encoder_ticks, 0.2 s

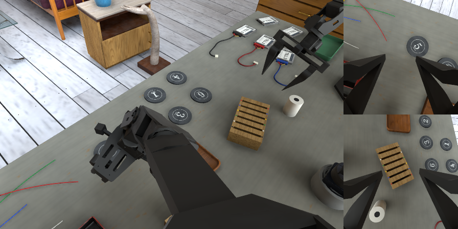R joints 60 0 110 12 39 138, 266 -68 159, 16 53 -83, 98 2 20, 66. L joints 28 -9 131 -36 42 -108, 393 385 97, 48 19 -86, 36 -93 0, 54. Camera 102 503 562, 46 -49 -74, -69 -72 5
2725,2045,3294,2184,2488,3616,66,2362,1949,3542,1644,2523,823,54

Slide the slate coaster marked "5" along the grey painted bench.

2725,2045,3294,2184,2488,3616,66,2403,2039,3531,1550,2480,941,54
